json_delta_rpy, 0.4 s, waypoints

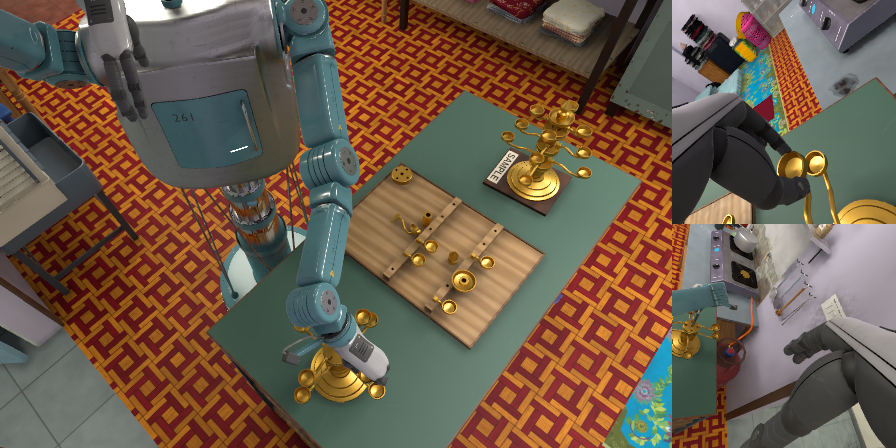R 287 -30 1455, 0 0 -100, 100 0 0, 96, tips 15 -12 123, 21 106 124, 4 106 125. L 654 247 1006, -2 1 -100, -62 -79 1, 16, tips 16 -24 124, 15 -67 125, 7 -45 63. Base. Camera 909 209 1939, -54 3 -84, 15 99 -7

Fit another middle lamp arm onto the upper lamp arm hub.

{"left": {"position": {"x": 0.0, "y": 0.2, "z": 0.4}, "grip": 0.20, "thumb": {"thumb_x": -0.1, "thumb_y": 1.3, "thumb_z": 0.0}, "index": {"index_x": 0.1, "index_y": -2.5, "index_z": 0.2}, "middle": {"middle_x": 0.0, "middle_y": 0.0, "middle_z": -0.1}}}
